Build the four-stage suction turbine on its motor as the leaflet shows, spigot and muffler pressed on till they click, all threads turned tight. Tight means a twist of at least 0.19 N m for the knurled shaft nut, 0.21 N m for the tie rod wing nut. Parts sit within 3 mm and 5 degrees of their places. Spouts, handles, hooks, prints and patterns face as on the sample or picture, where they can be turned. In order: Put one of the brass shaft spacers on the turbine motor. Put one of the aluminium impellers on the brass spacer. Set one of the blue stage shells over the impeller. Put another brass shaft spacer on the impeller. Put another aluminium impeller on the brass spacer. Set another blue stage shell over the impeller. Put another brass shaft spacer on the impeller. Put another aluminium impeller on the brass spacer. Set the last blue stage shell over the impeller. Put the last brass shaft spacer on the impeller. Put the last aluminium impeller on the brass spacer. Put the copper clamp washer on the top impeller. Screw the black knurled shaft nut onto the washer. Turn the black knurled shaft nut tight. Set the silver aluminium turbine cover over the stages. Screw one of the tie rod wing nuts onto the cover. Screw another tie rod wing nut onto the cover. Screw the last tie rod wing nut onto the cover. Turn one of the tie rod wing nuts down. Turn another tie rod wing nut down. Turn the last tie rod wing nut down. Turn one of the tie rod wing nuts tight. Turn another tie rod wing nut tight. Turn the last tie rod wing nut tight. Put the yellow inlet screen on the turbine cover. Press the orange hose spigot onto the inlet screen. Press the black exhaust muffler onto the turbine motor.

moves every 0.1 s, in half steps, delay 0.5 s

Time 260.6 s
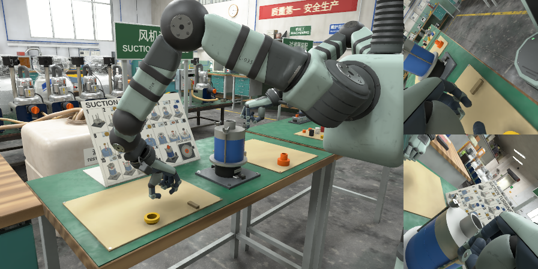C514 R538555500469595500405469499000t518537568i515537603m505537562r492534556e631477524 L477587426501600500425501434015t514480590i514441592m506463563r492466555e492484390

R502498522
Ri499506502
Ri498507502
Ri498507502
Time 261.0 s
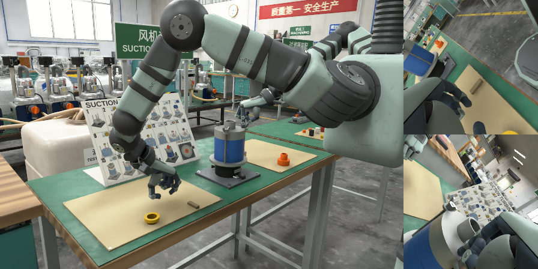C514 R534555501470595500405470499000t518536568i515536603m505537562r492534556e628477524 L477588425501600500425501434015t514480590i514441592m506463563r492466555e492484390

Ri498507502
Ri498508502
Lt500501502i500498503m500500502
Ri498508502 Lt500508509i500490510m499498515
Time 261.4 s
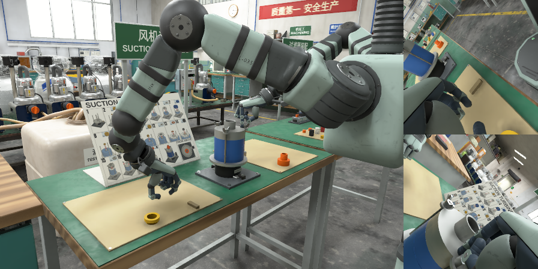C514 R534555502470595500405470499000t518537568i515537604m505537562r492534556e629478524 L477587425501600500425501434015t514480590i514441592m506463563r492466555e492484390

Ri498508502 Lt500519513i501478513m498482533
Ri498509502 Lt499526511i503477510m499462540
Lt499522505i505483504m501452528
Lt499513500i505491499m502463510
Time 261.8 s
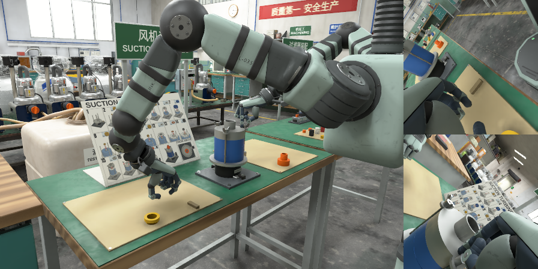C514 R534555502470595500405470499000t518537568i515538604m505537562r492534556e629478524 L477587425501600500425501434015t514480590i514441592m506463563r492466555e492484390

Ri498510503 Lt499506499i504496499m501478501
hold
Lm500496500
hold
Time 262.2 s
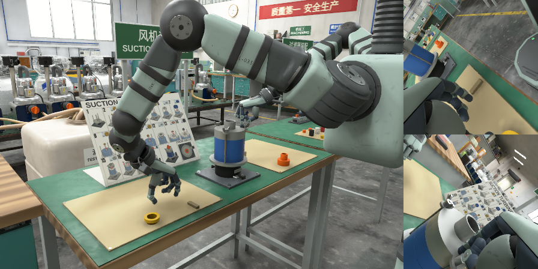C514 R534555502470595500405470499000t518537567i515538604m505537562r492534556e629478524 L477587425501600500425501434048t514496603i515420605m504450594r492466555e492484390

Ri498509502 Lt500496501i500501500
R499492514i498509502 L497502497t500492501i500504501m500504500
R499484514 L491506492t500489501i500508501m500508500
R500468513 L482514481t500488500i500510500m500510500
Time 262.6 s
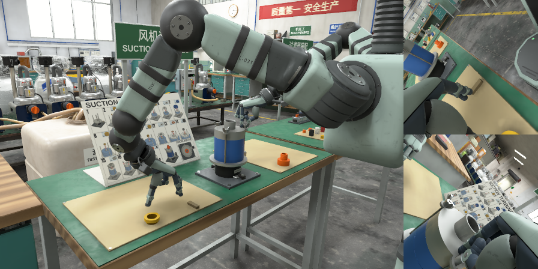C514 R534555502470595500405470499000t518537567i515540604m505537562r492534556e629478524 L477587425501600500425501434080t513510603i520413605m505411605r492466555e492484390

R500452513i498510502 L471522472t500489500i500511500m500511500
R502452512 L471528472t500495500i500510500m500511500
R504468502i500501500 L479532478t500495500i500505500m500505500
R503482497i501496499 L490530488i500505500m500505500
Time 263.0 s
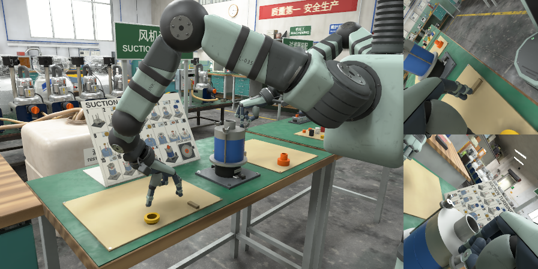C514 R534555502470595500405470499000t518537567i514540605m505537562r492534556e629478524 L476588425501600500425501434079t513505604i520414605m505412605r492466555e492484390

Ri501495499 L498524494t500494500i500501500m500501500
L502512499t500499500
L503504500i500501500m500503500
hold
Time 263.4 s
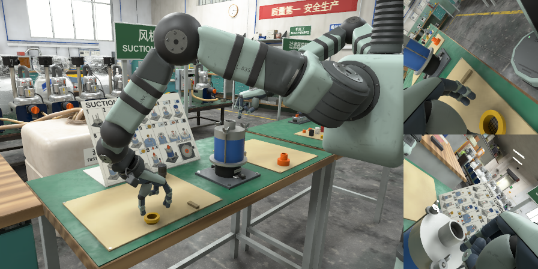C514 R534547504469595500405469499000t518537567i514546606m505537562r492534556e632474522 L471593420501600500425501434055t513494604i520427605m505426605r492466555e490490387

Lm500502500
hold
Rt500500503i499504501
Rt499497519i498518504
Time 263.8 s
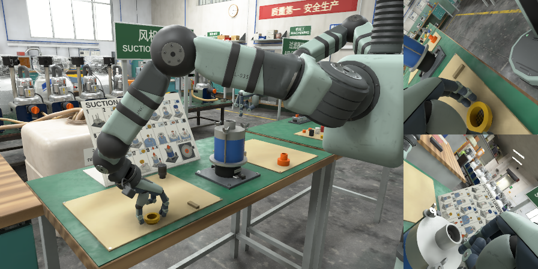C514 R534545504469595500405469499000t518537567i515540605m505537562r492534556e633472521 L469598418501600500425501434049t513490604i520429605m505428605r492466555e488495387

Rt497480534i498535502
Rt496460533i499542499
Rt496456519i500533496
hold
Rt499484498
hold
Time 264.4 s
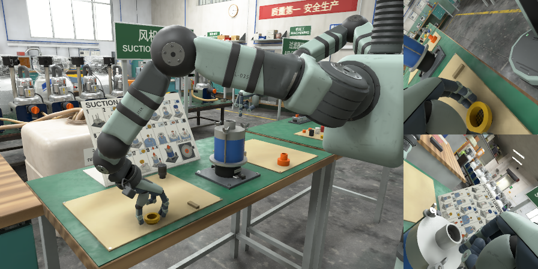C514 R534545504469595500405469499000t517537572i514545606m505537562r492534556e633472521 L470598419501600500425501434048t513491604i520430605m505430605r492466555e488495387

Ri500503499
hold
hold
hold
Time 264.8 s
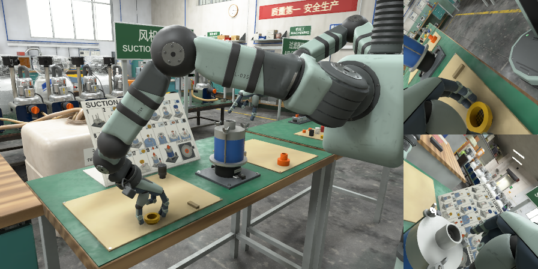C514 R534545504469595500405469499052t513495604i513584605m505537562r492534556e633472521 L470598419501600500425501434048t513491604i520430605m505430605r492466555e488495387

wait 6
Rt500502501i500499500
R506498501500496497500t500509501i500496501
R506498501500492497500t500513501i500493501
R506498501502486496500t500514501i500493500
R507500499501478494500t500512500i500492499
R506500501501470492500t500511500
